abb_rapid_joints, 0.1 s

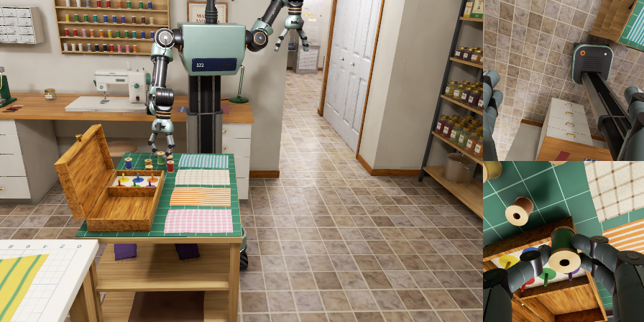R joints 18 11 99 5 -106 -59, 535 -325 977, 19 -12 -98, 53 85 0, 21, tips 0 -20 146, 12 16 147, -12 19 147. L joints 19 147 126 -32 79 -71, 314 327 1371, 0 0 -100, 0 -100 0, 126, tips 0 75 145, 12 -74 147, -12 -74 147. Torso joints 829. Base. Camera 2010 -467 1582, -87 29 -40, 30 95 3
T_ROB_R: MoveAbsJ [17.9,11.5,99.4,4.7,-106.3,-58.7], vmax, fine, tool0;
T_ROB_R: g_MoveTo 20.5;
T_ROB_R: Set_thumb [0.0,-19.9,145.6];
T_ROB_R: Set_index [11.5,16.2,146.5];
T_ROB_R: Set_middle [-11.5,19.2,147.2];
T_ROB_L: MoveAbsJ [19.3,146.6,125.6,-31.9,79.0,-71.0], vmax, fine, tool0;
T_ROB_L: g_MoveTo 126.1;
T_ROB_L: Set_thumb [0.0,75.1,145.4];
T_ROB_L: Set_index [11.5,-74.1,146.5];
T_ROB_L: Set_middle [-11.5,-74.1,146.5];
Set_torso [829.0];
Set_base [0.0,0.0,0.0];

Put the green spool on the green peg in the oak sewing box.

T_ROB_R: MoveAbsJ [22.3,15.5,91.9,8.5,-103.1,-59.8], vmax, fine, tool0;
T_ROB_R: g_MoveTo 5.5;
T_ROB_R: Set_thumb [0.0,-7.9,141.6];
T_ROB_R: Set_index [11.5,8.2,143.5];
T_ROB_R: Set_middle [-11.5,8.2,143.2];
T_ROB_L: MoveAbsJ [19.4,146.5,125.6,-32.0,79.1,-70.9], vmax, fine, tool0;
